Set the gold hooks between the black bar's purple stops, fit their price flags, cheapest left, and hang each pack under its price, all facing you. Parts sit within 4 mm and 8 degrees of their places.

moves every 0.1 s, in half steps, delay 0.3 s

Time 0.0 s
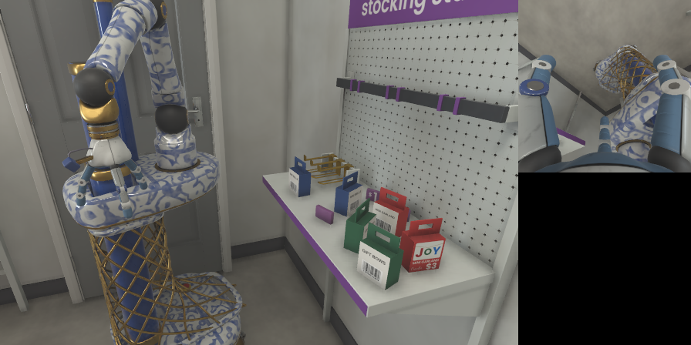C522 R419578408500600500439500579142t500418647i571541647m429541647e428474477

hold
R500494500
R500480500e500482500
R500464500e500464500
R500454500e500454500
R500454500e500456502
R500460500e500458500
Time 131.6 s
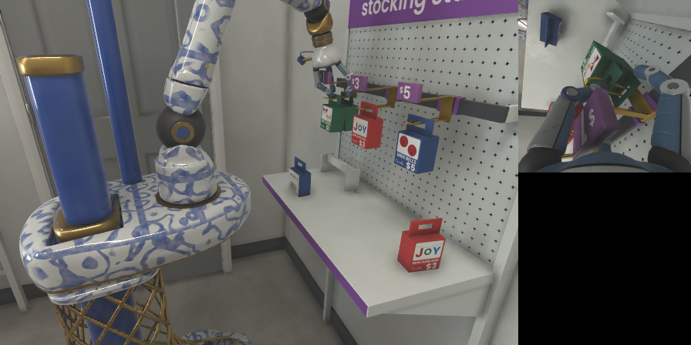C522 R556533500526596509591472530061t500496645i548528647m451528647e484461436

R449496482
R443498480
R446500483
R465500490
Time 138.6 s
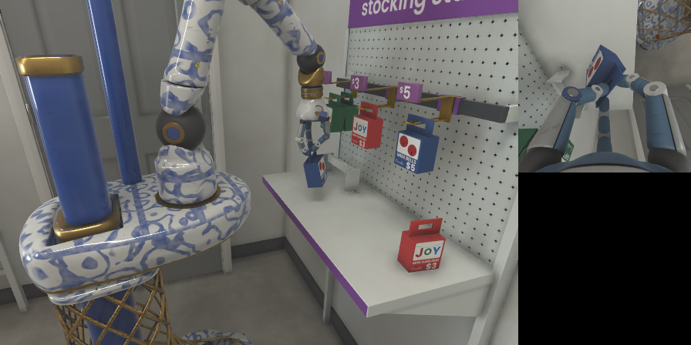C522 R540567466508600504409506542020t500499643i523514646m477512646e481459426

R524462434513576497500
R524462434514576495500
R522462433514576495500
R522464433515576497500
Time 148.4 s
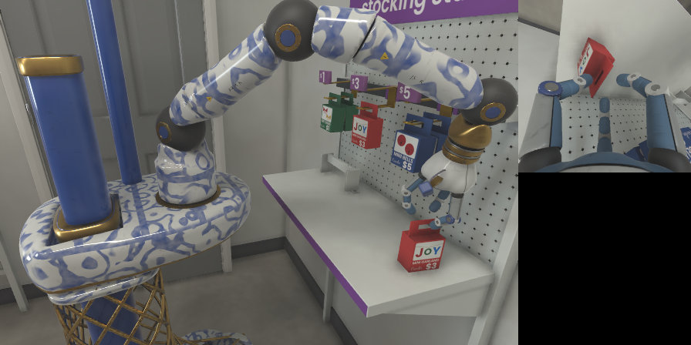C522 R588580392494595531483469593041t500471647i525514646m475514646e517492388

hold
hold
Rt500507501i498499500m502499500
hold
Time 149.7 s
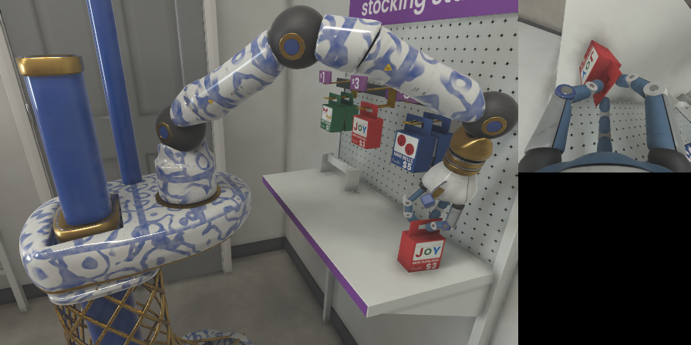C522 R589584391494595531482468593025t500491645i523513646m477513646e518494387

Rt500507498i500498500m500498500
R500496500t500507498m500497500
R499482498500502500500i500495500m500495500
R492464498500506500500t500504498i500494500m501493500
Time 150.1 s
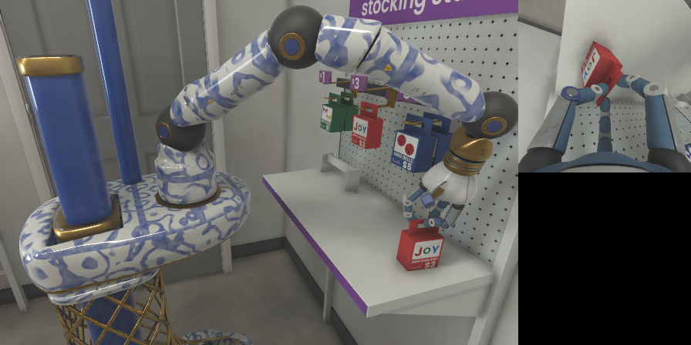C522 R589584391494595531482468593021t500499643i523514647m477514647e518494387

R468450505498524501500t500503497i499492499m501492499
R443442515495546503500
R420436524495562503500
R412432534497570503500
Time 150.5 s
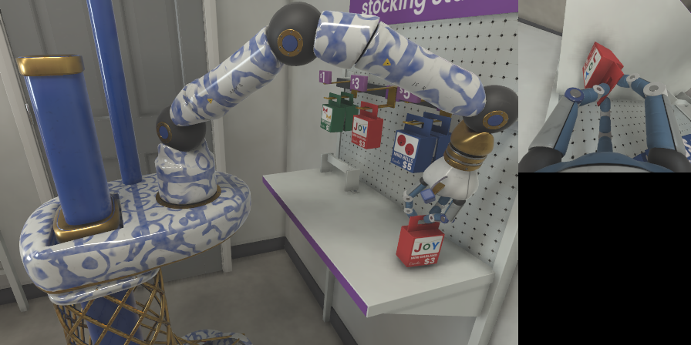C522 R588580391495595531484468593021t500500644i523515647m477514647e517492387

R416432552500568502500
R427436571500560502500
R439438584500554500500
R449440595500550500500
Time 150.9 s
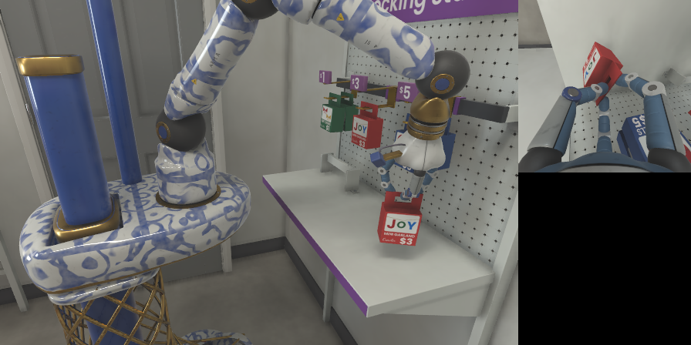C522 R574568395506596528523471593020t500498644i523512647m477512647e499472396

R459440601500546498500
R469442604502544499500
R477440605502544499500
R481440604502542499500
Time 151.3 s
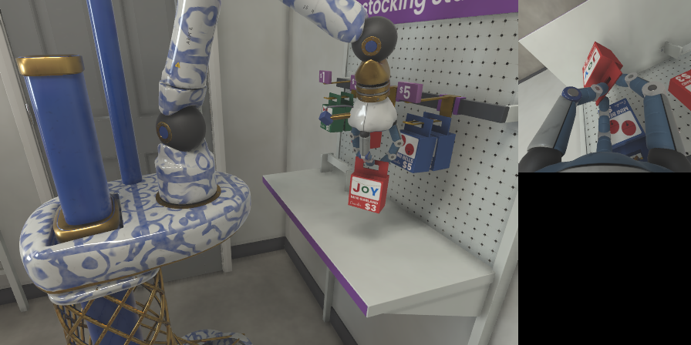C522 R560555411517596522559472576020t500498644i523512647m477512647e478459412

R485440603503542497500
R489444598503540497500
R495456579505534497500
R501468556504526499500
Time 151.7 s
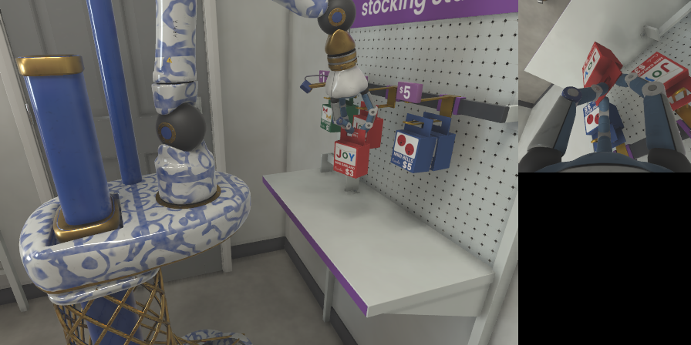C522 R555542433525595516579470553020t500498644i523512647m477512647e462455424

R502484527
R502494511502504500500
hold
hold
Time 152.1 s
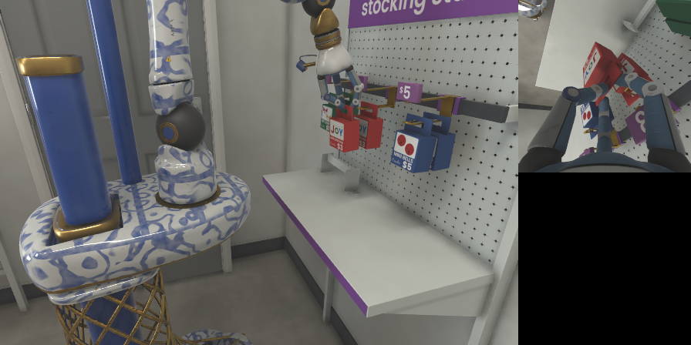C522 R553533450531595510589468532020t500498644i523512647m477512647e456455427

R500500498
hold
R500500498
R500502498
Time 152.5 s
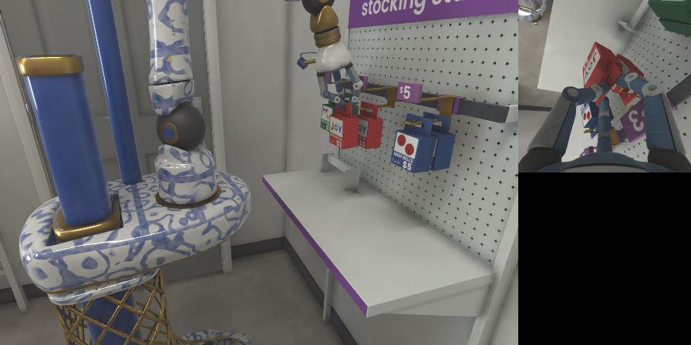C522 R553532451530595511590468530020t500498644i523512647m477512647e456455427

hold
hold
hold
R509498506499500506500
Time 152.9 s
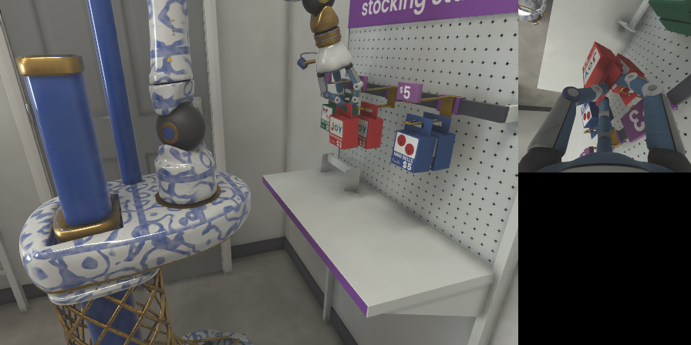C522 R553532451530595511590468530020t500498644i523512647m477512647e456455427

R520498511498500510500
R532498512
R535498510
R535498510
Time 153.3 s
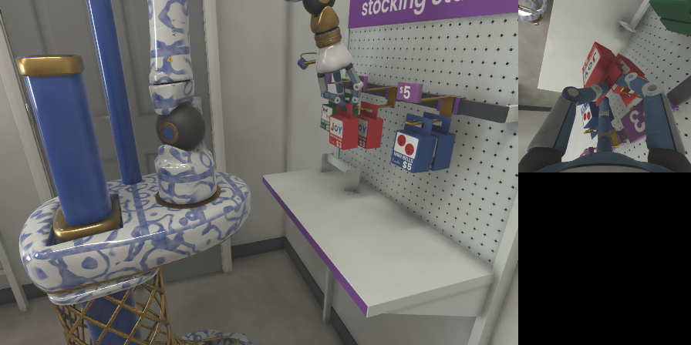C522 R554532451529595510590469530020t500498644i523512647m477512647e458455427

R538498511
R536500513
R530502511
R525502508501500496500e523506489
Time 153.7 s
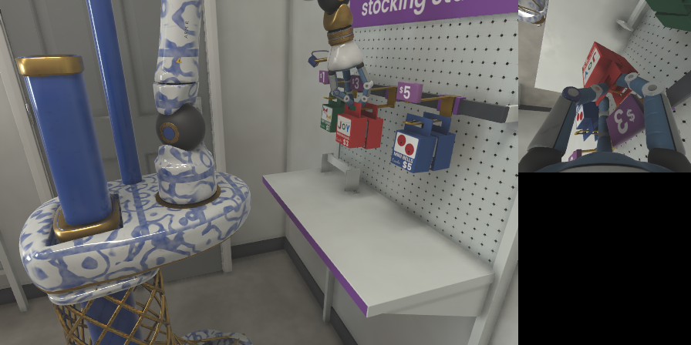C522 R560532454526596510591472530020t500498644i523512647m477512647e468456424

R521502505502500492500
R521498505502500490500
R519496507502500490500
R514498503
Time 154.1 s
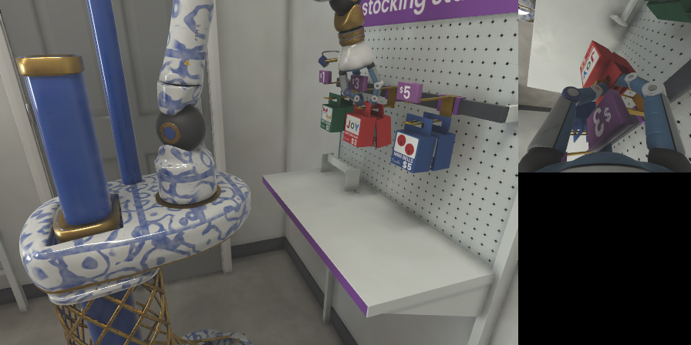C522 R567532456527596510591472530020t500498644i523512647m477512647e475457422

R504502501500500500500
R500504500499500506500
R499506498497500512500
R500504498498500510500
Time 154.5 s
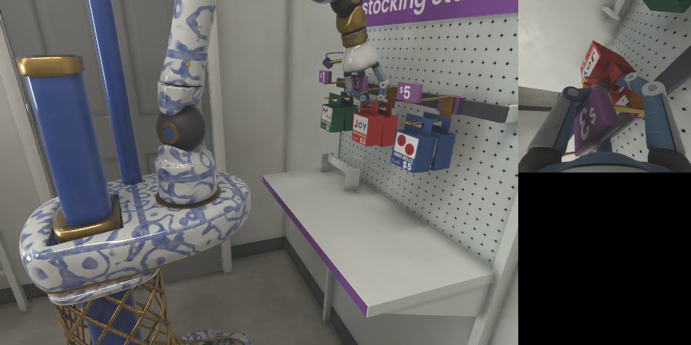C522 R571532457532594511589466530020t500498644i523512647m477512647e476458422

R500502500
hold
hold
hold
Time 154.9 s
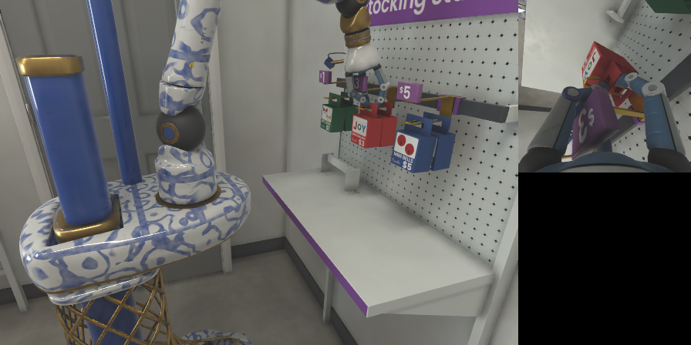C522 R571533457527596510591472530020t500498644i523512647m477512647e480459421

hold
Rt500496502i508504501m492504501
Rt500493502i510506502m490506502
Rt500491503i510506502m490506502
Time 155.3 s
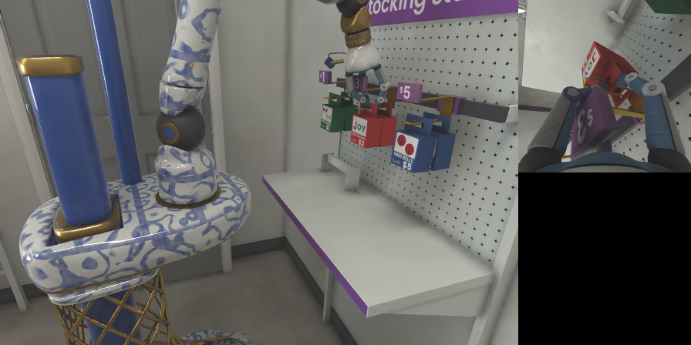C522 R571533457526596510591472530020t500498644i523512647m477512647e480459421

Rt500497501i510506501m490506501
Rt500503499i507505500m493505500
Rt500505498i506504499m494504499
Ri506504499m495504499
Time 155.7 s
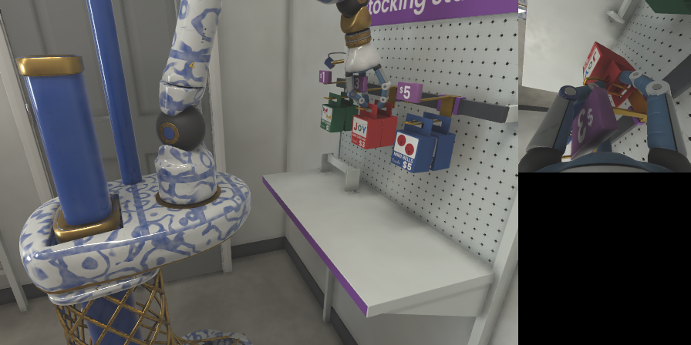C522 R571533457526596510591472530037t500492646i531517649m468517649e480459421

Ri506504499m494504499
Rt500501500i506504499m494504499
Ri506504499m494504499
Ri506504499m494504499
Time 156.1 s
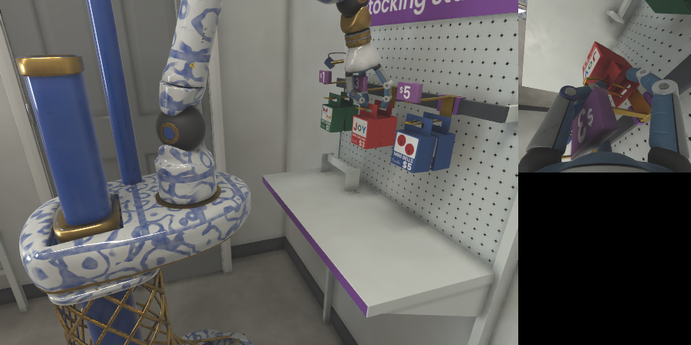C522 R571533457526596510591472530048t500495645i539522648m461522649e480459421

hold
hold
hold
hold
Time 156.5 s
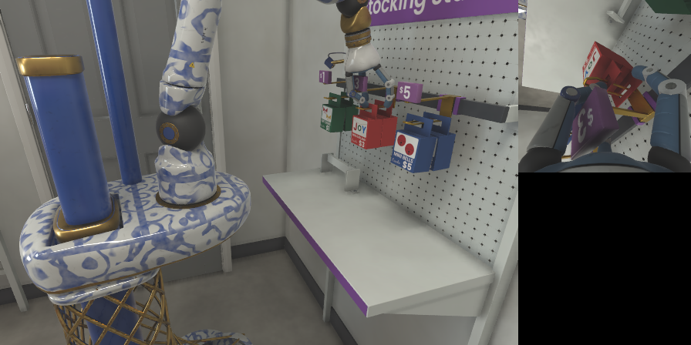C522 R571533457526596510591472530058t500495645i546527647m454527648e480459421

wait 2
R492494500
R482490498
R473490493
R467492490
R458494486
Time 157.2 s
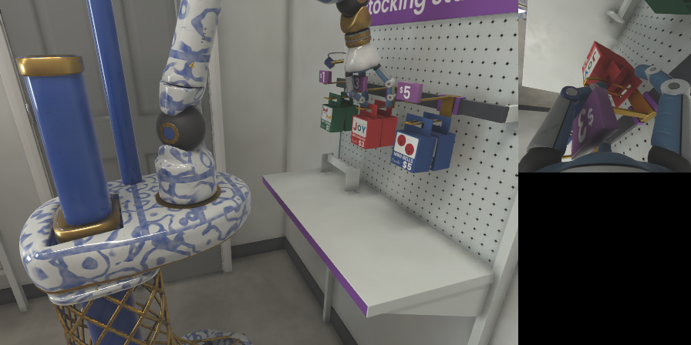C522 R571533457526596510591472530062t500495645i549528647m451528647e479459421

R448496484
R443498482
R446500483
R465502490
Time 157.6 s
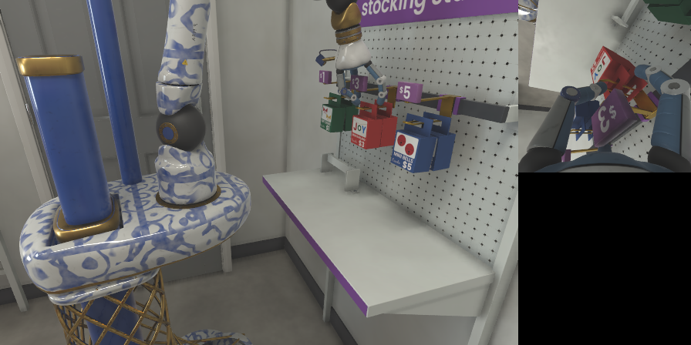C522 R564531455527596510591472530062t500495645i549528647m451528647e471457423

hold
hold
hold
R479496495t500487502i482490499m518490499
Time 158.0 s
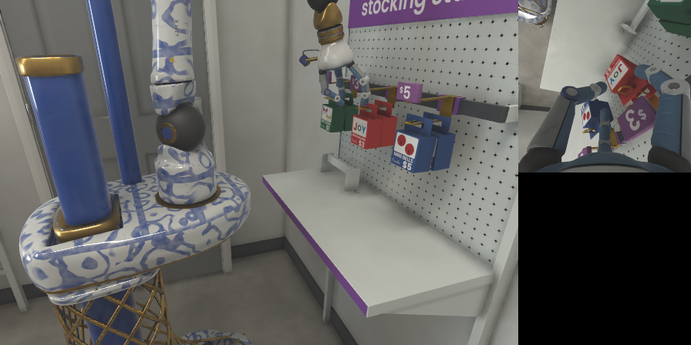C522 R553531452527596510591471530062t500495645i549528647m451528647e459455427

R455494489t500465502i487492500m513493500
R427490480t500460501i495497499m505497499
R410488472t500471501i508504500m492504500
R420490475t500482500e410518532
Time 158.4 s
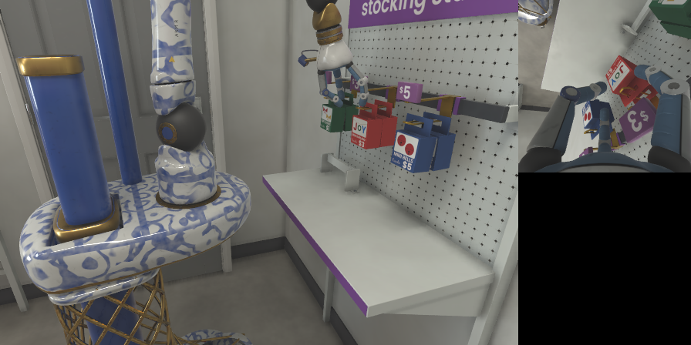C522 R552531451526596510591472530059t500493645i546527647m455526647e457455427

R441494482t500491500
R469498491t500495499
hold
hold
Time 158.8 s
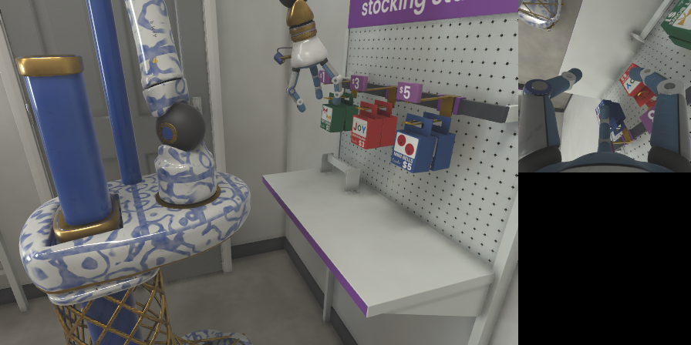C522 R536529446527596510591471530082t500453647i543525647m457525647e438458433

hold
Rt500492500i502501499m490506499
Rt500498502i502501500m494504501
Rt500499502i501501500
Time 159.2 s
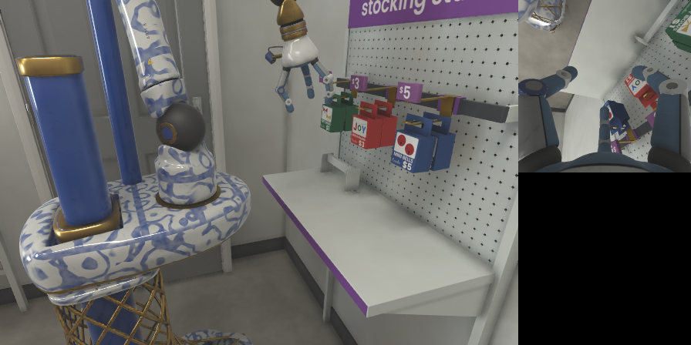C522 R532529445527596510591472530088t500448647i545526647m455526647e434459435

Rt500499501m497502501
Rt500496501m496502501
Rt500495500
Rt500496501m496502500
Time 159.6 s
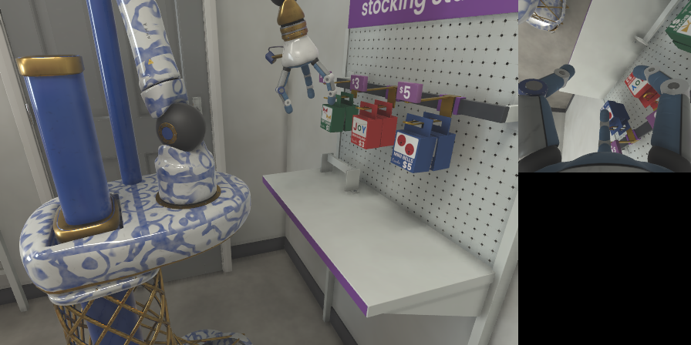C522 R532529445526596509591472530097t500444648i547527647m448530647e434459435

Rt500496500m496502500
Rt500496500m496502500
Rt500495500m496502500
Rm496502500
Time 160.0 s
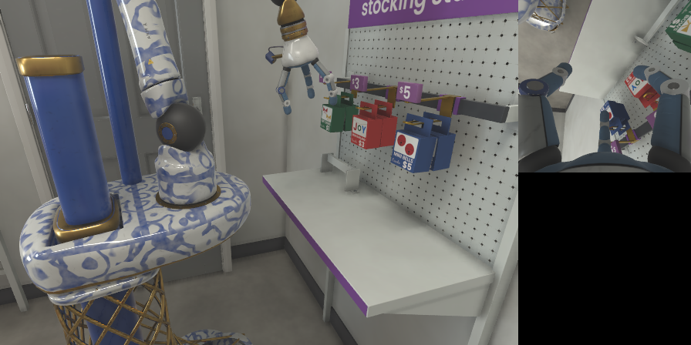C522 R532529445526596509591472530104t500439649i547527647m444533648e434459435

Rt500497500m496502500
R502498499t500496500m496502500
R515490487494500499500m496502499
R533480473489502495500t500496500m496503499
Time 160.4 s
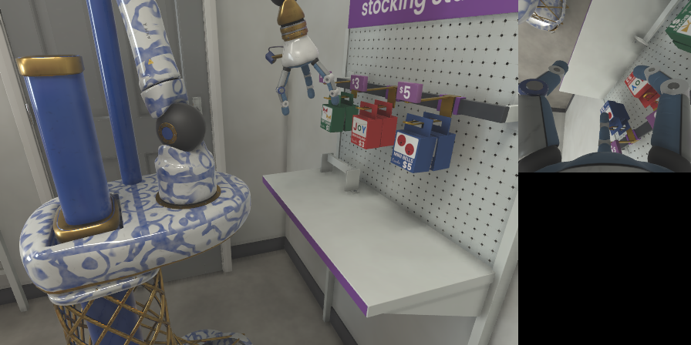C522 R532529445526596509591472530112t500433649i547527647m438535648e434459435

R553468457483502492500t500496500m496503499
R571460443478502489500t500496500
R581456435472502487500t500496499m497502499
R588458433470502487500t500495499m497501499
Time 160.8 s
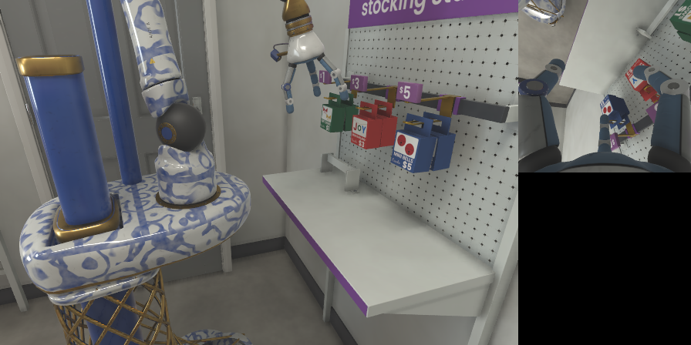C522 R537526441529596504591472531119t500429649i547527647m434538648e437459434

R591468438470498489500
R595486449471496491500t500497499
R592514460475500494500t500496499
R585536471479504495500
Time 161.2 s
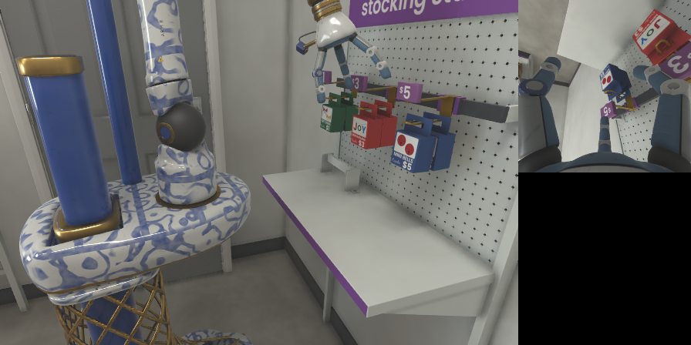C522 R554517427536592486589471536125t500423648i547527647m430540647e448456431

R560546481487506495500
R536544488493508494500t500498499
R514528493
hold
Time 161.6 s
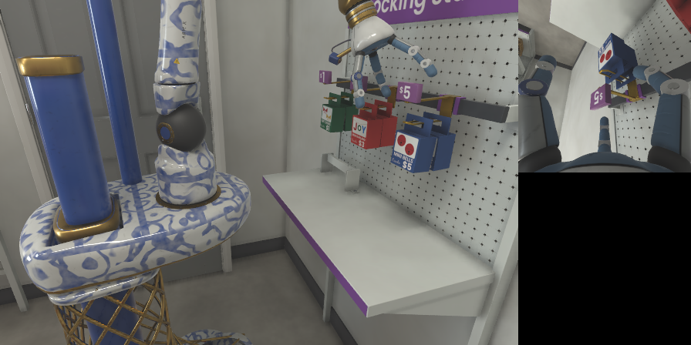C522 R573521419539588471588474540129t500418647i547527647m429540646e467456423

hold
hold
R507514496
R513528489
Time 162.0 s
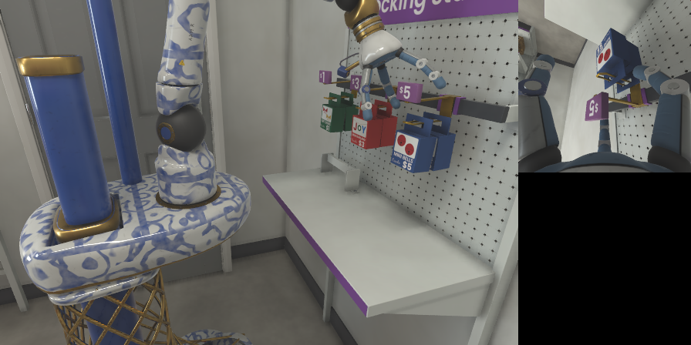C522 R576526418540586469589473538130t500417646i547527647m429540646e472457421

R516532483
R513526480
R509514481
R506506485
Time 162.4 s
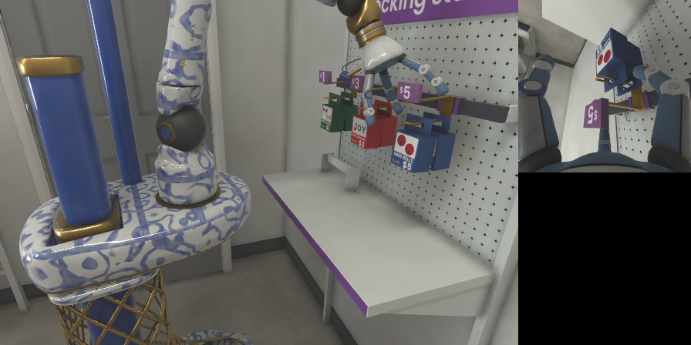C522 R577529416540586469589473538130t500417646i547527647m429540646e474457420

R504500491
hold
hold
hold
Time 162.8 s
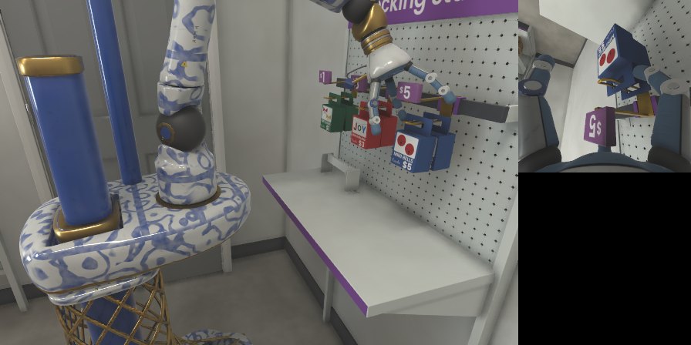C522 R579532413540586469589473538130t500417646i547527647m429540646e477458418

R496500507
R494496515
R489486518
R486476517
R484472515
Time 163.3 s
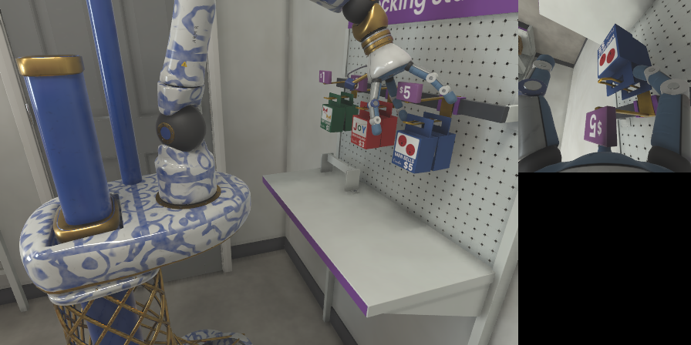C522 R579532413540586469589473538130t500417646i547527647m429540646e476458418

R487470513500502500500
R492482508
R498494501
hold
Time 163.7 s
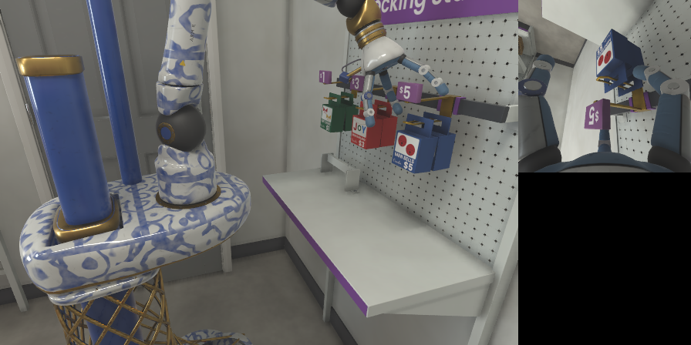C522 R576528417540586469588473538130t500417646i547527647m429540646e473457420

hold
R490480491498498500500
R475462484496496501500
R445458481
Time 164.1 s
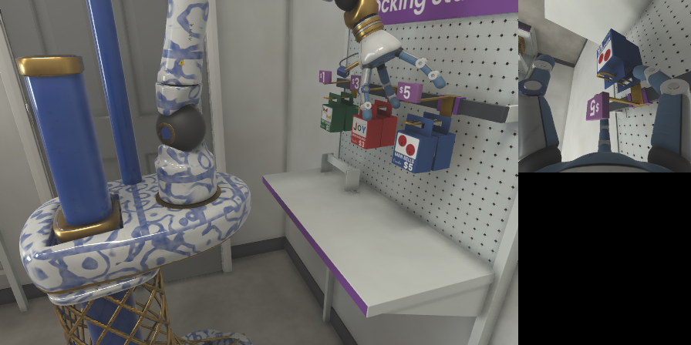C522 R575526418540586468589473537130t500417646i547527647m429540646e472457421

R416466482
R392482486500502500500e386502563
R383496492502504500500
R402504497504504501500
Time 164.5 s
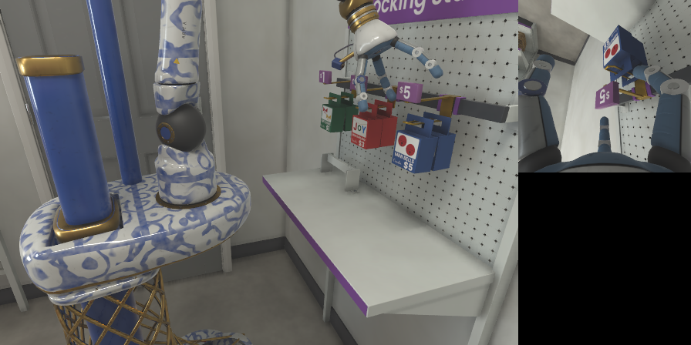C522 R570520415540586467588474539130t500417646i547527647m429540646e465456424

R428504499
R461504499
hold
hold
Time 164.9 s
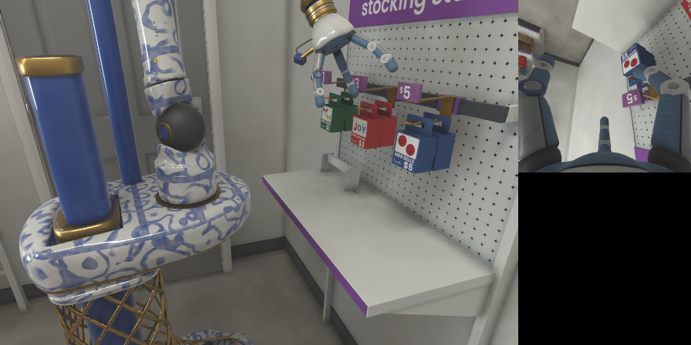C522 R548518413541585468588472538130t500417646i547527647m429540646e441458436

hold
hold
hold
hold
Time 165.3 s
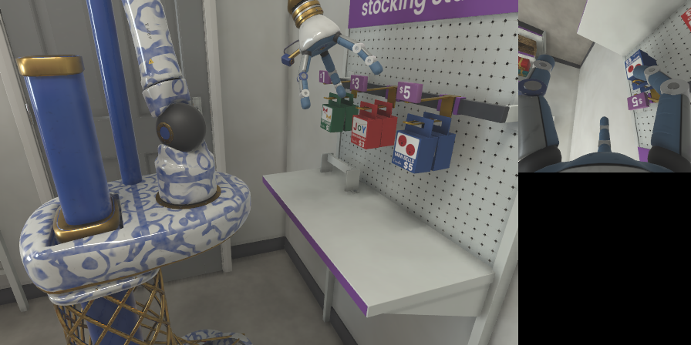C522 R543518413540586468589473537130t500417646i547527647m429540646e437459437

hold
hold
hold
hold
